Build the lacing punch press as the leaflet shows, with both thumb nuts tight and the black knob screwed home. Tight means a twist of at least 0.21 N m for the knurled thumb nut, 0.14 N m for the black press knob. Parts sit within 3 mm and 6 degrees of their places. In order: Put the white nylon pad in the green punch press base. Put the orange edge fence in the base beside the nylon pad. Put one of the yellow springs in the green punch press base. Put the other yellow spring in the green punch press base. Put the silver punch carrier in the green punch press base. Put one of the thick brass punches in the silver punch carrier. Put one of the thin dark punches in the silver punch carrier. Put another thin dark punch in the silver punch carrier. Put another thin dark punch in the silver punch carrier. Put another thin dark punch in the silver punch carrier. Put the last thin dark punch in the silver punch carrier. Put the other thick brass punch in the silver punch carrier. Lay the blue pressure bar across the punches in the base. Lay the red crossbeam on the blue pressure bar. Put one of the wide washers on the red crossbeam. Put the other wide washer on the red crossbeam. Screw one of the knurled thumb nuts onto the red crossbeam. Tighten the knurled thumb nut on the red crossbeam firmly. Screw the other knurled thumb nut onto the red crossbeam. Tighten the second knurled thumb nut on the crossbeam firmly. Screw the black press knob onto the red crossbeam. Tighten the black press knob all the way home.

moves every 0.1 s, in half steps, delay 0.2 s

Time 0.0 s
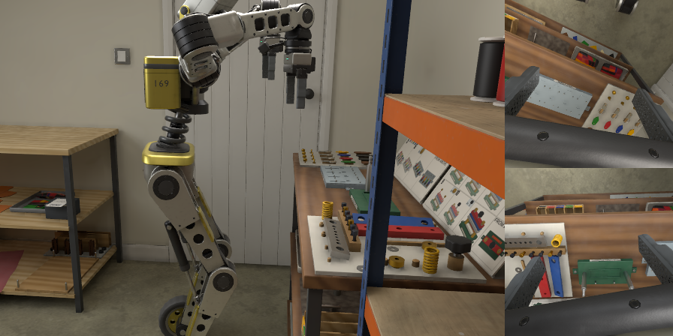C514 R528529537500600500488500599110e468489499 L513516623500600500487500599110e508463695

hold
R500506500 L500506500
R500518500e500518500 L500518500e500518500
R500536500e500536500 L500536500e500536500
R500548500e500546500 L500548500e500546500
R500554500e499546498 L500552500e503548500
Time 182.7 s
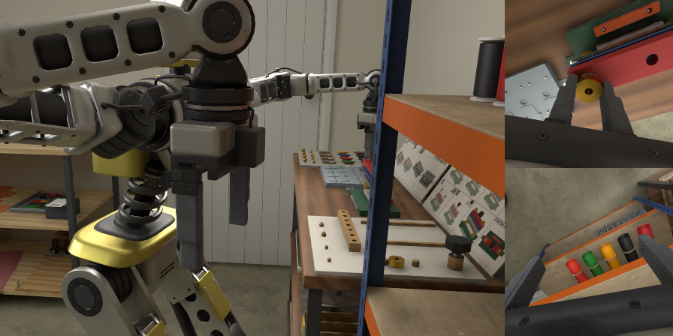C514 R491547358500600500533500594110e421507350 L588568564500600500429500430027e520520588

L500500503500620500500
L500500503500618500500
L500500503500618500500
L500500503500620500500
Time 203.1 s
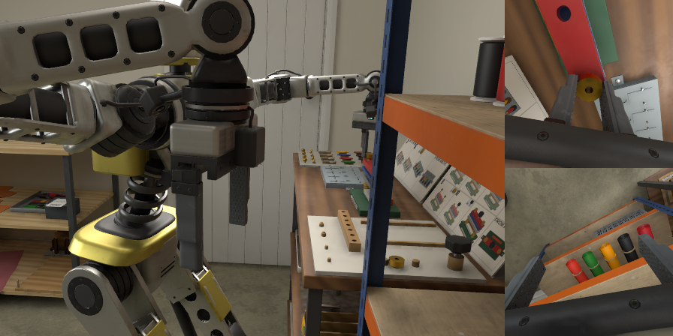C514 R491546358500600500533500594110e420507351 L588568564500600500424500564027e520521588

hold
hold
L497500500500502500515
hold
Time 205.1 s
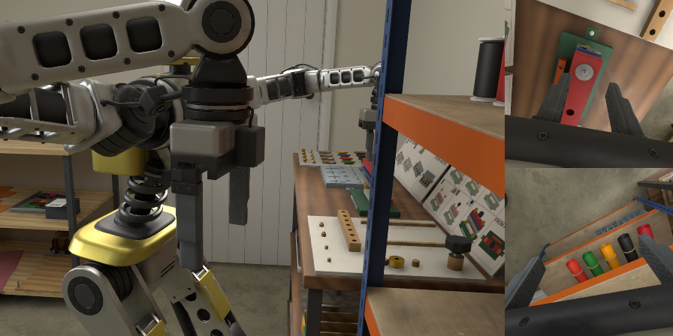C514 R491546358500600500533500594110e420507351 L583563524500600501400500493042e534516579

L489524393499434498500
L487524394500434500500
L487524394498434501500
L487524394497434500500
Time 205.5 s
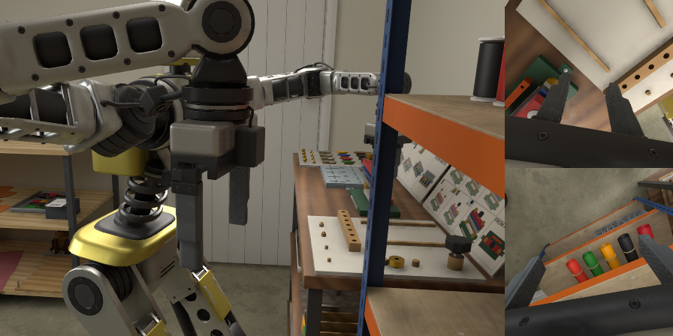C514 R491546358500600500533500594110e420507351 L580568502500600501415500447042e544515567

L487524394499434498500e538494418
L489524393499434498500
L489524393500434500500
L487526394500434500500
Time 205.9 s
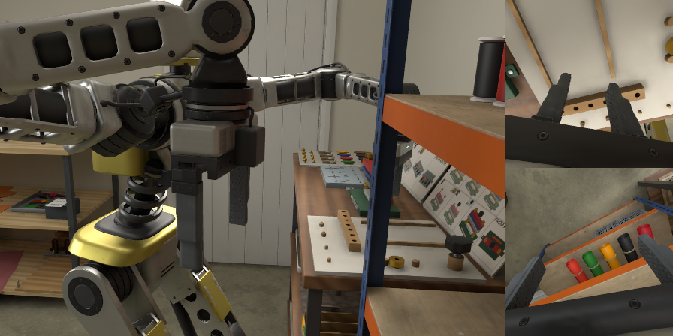C514 R491546358500600500533500594110e420507351 L577573479500600500451500413042e554514550

L485526395499434498500
L487530402499436498500
L489536415498440501500
L493540449498458501500
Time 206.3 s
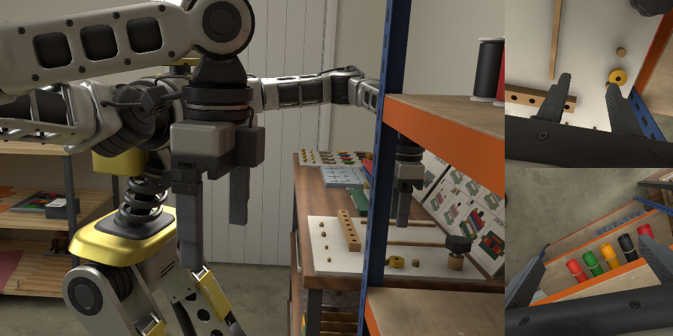C514 R491546358500600500533500594110e420507351 L574579456500600501497501400042e559515529

L498538480499476498500
L500522497
hold
hold
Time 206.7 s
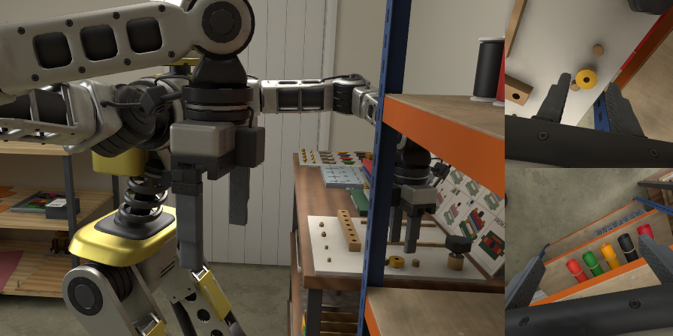C514 R491546358500600500533500594110e420507351 L573587446500600500524500403042e559520516

L500512503
L500524503
L500532503
L498530501
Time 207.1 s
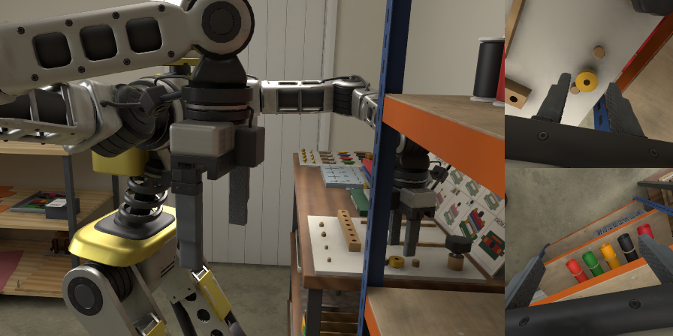C514 R491546358500600500533500594110e420507351 L573589447500600500524500403042e559520517

L498526501
L500518500
L500510500
hold
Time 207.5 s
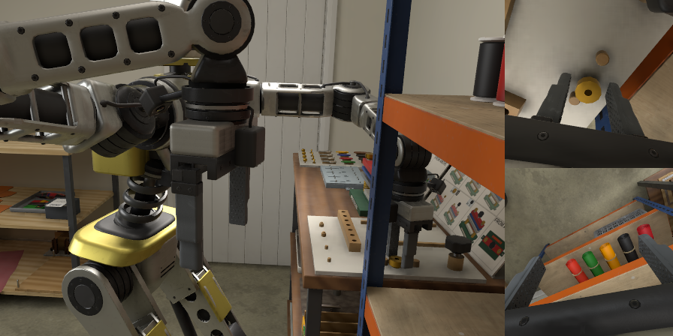C514 R491546358500600500533500594110e420507351 L573595447500600500524500403042e559524516

hold
hold
L500500500500498500460
L500500500500498500460
L500500500500500500466
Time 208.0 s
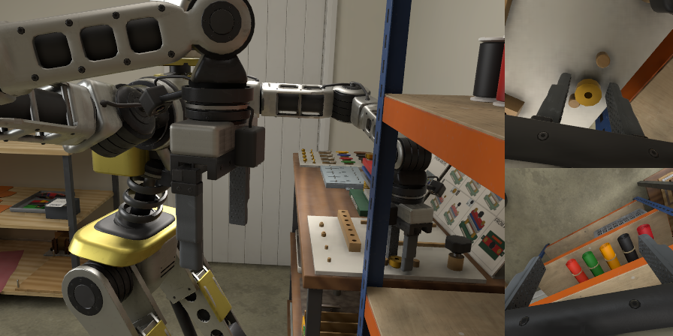C514 R491546358500600500533500594110e420507351 L572596447500600500524500403042e559524516

hold
L500490500
L500474500500498500500
L503460518500484500500
L506456547500466500500e500466546
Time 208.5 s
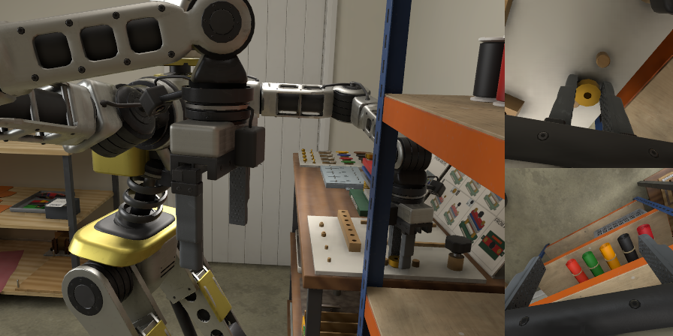C514 R491547358500600500533500594110e420507351 L572595447500600500525500403027e559524516

L512456572498452501500
L513458588500444503500
L513460596501440502500
L513462596501440502500
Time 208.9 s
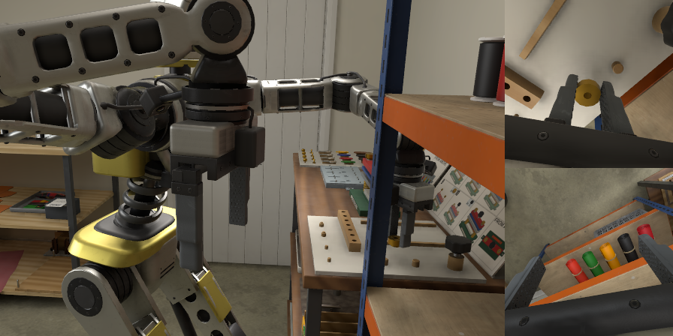C514 R491547358500600500533500594110e421508351 L574586456501600499545499411027e559518526

L513462596501440502500
L513460596501440502500
L513460596500440500500
L514460597502440499500
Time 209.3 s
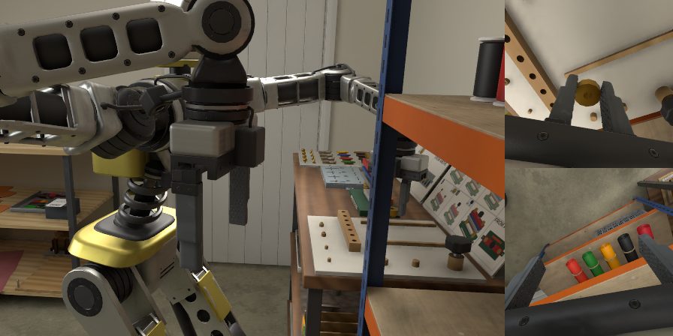C514 R491546358500600500533500594110e421507351 L577578476500600499580500439027e555514545

L514462597503440500500e461488569
L513462596501442502500e459490563
L513460596500442500500e455494561
L512460597500440500500
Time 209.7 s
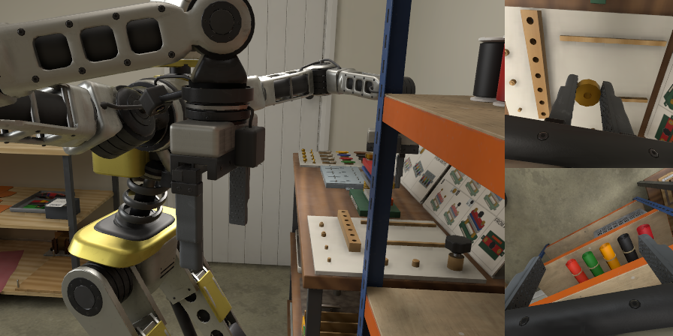C514 R491546358500600500533500594110e421507351 L580569497500600500598500480027e547512562

L512462594501442502500
L513464588501446502500
L512476570502456499500
L505496543502470499500
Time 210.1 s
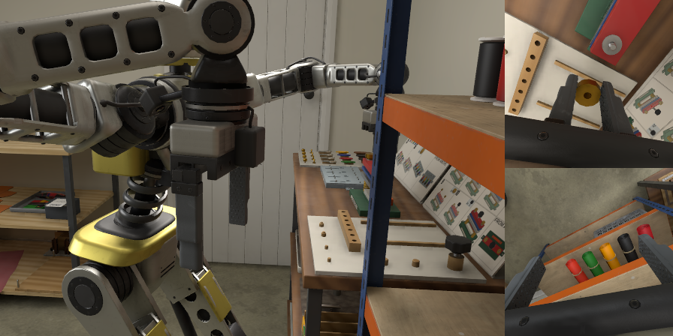C514 R491546358500600500533500594110e420507351 L583561518500600499597500524027e538512574

L504508519500484500500
L502508506
hold
hold
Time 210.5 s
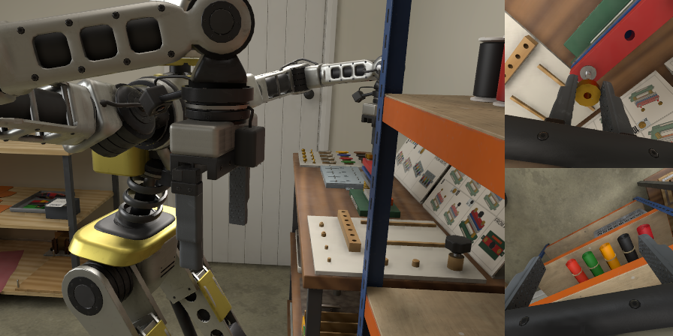C514 R491546358500600500533500594110e420507351 L584559528500600500588500547027e533513579

hold
L499512498
L497526500503500500500
L498532501
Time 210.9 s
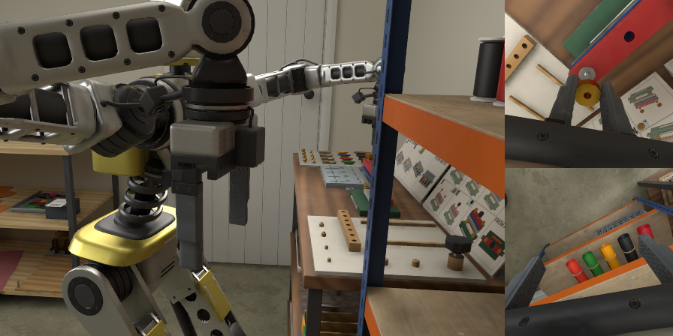C514 R491546358500600500533500594110e420507351 L584559528500600500588500547027e533513579

L500530500
L499524498
L499516498
L500508500
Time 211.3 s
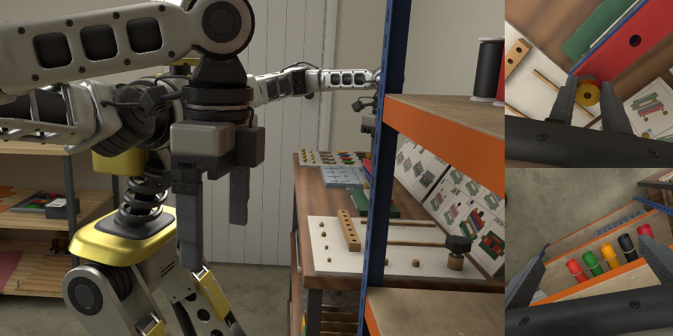C514 R491546358500600500533500594110e420507351 L584566528500600501588500547027e533515579

hold
hold
L501502502500526500500
L503502500500556500500
L506502501500586500500
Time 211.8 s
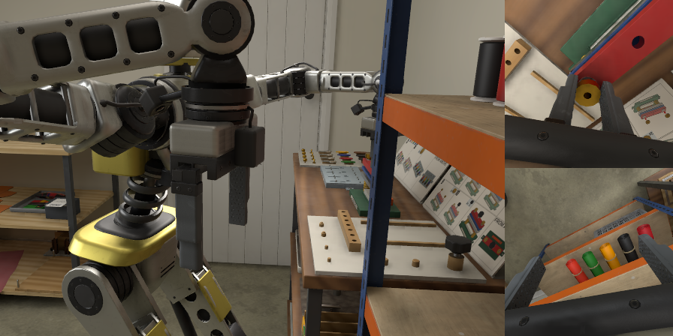C514 R491546358500600500533500594110e420507351 L584567528500600501588500547027e533515579

L507502500500608500500e500498500
L506502498500618500500
L508502497500622500500
L507502495500622500500e503500498
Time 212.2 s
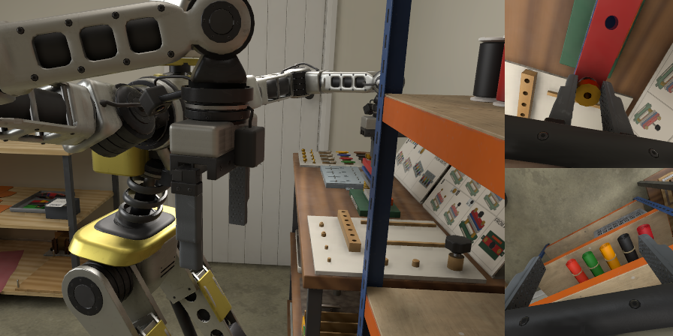C514 R491546358500600500533500594110e420507351 L585567528500600501600500491027e533516579

L505502494500620500500e505494494
L505502494500620500500
L503502493500622500500
L501502492500622500500
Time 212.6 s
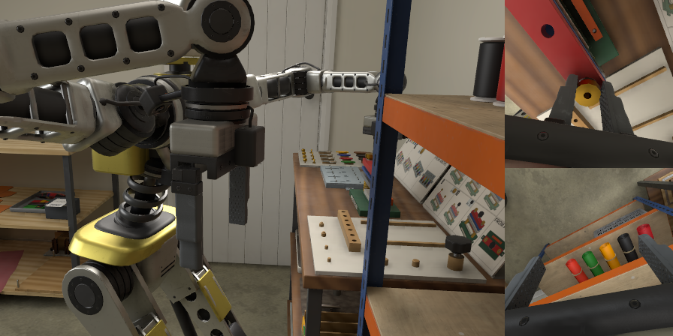C514 R491546358500600500533500594110e420507351 L586567528500600500555500416027e534515578

L500502493500622500500
L497502492500622500500e502500499
L497502492500622500500e500496500
L495502493500620500500e500498500
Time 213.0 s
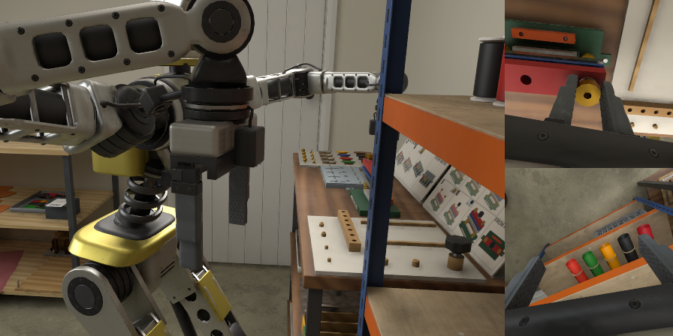C514 R491546358500600500533500594110e421507351 L586567526500600500469500405027e535516577

L494502495500620500500e498500501
L493502497500622500500
L493502497500622500500
L493502500500622500500
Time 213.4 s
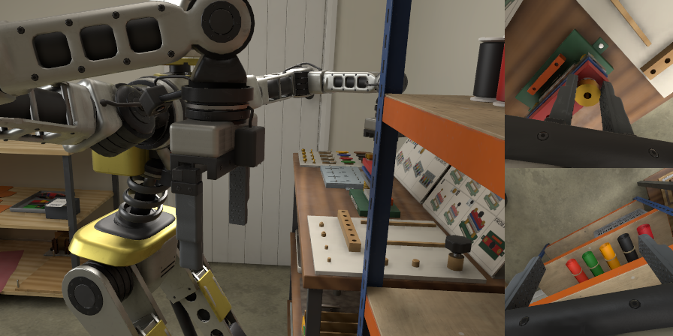C514 R491546358500600500533500594110e420507351 L585567525500600499406500465027e535515577

L494502502499622498500
L494502502500622500500e497498502
L495502503500620500500
L496502505500620500500
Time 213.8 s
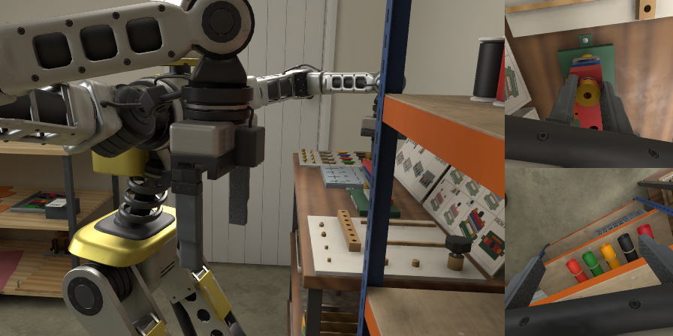C514 R491546358500600500533500594110e421507351 L584567525499600500414500552027e535517578

L497502507500622500500
L499502506500622500500
L500502507500618500500e498498501
L501502504500596500500
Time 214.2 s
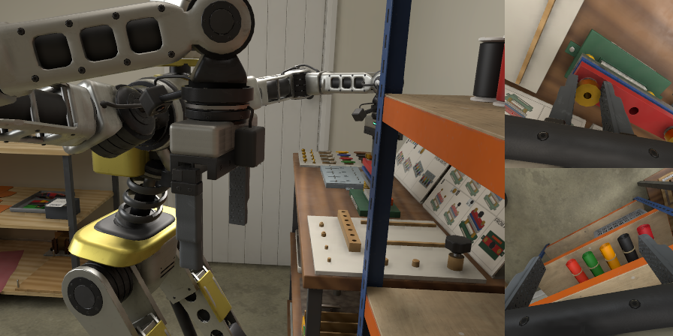C514 R491546358500600500533500594110e421507350 L583567527499600500487500599027e534517579

L502502503500570500500
L501502502500538500500
L500502500500514500500
hold
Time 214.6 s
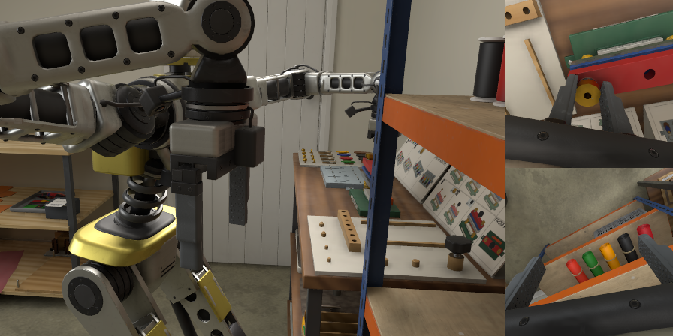C514 R491546358500600500533500594110e420507351 L583567528499600500555500584027e533517579

hold
L500502500500498500513
hold
hold
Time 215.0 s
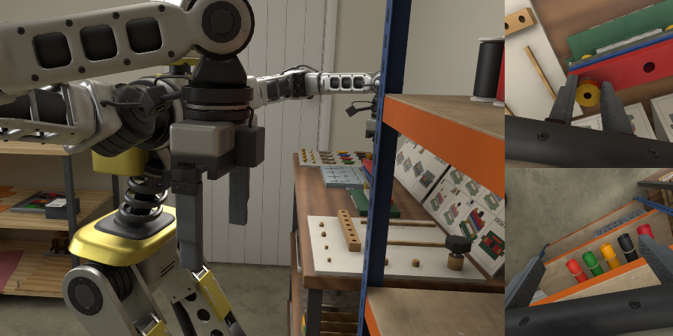C514 R491546358500600500533500594110e420507351 L583567528500600501560500580027e533517579

hold
L500500500500496500500
L500500500500476500500
L500500500500448500500
